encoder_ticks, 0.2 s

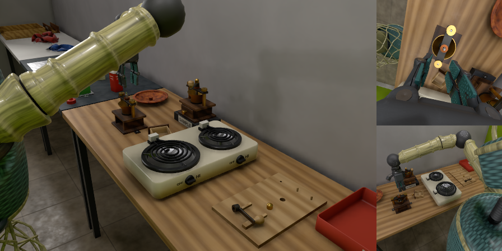R joints 115 10 72 93 117 76 -12, 678 178 225, -3 2 -100, 100 -4 -3, 42. Torso joints 630. Base. Camera 22 -1004 667, 57 69 -44, 77 -64 -1
3360,2163,2872,3110,3379,2913,1914,42,630,0,0,2048

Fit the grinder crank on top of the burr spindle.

3355,2239,2887,3148,3401,2947,1813,42,630,0,0,2048
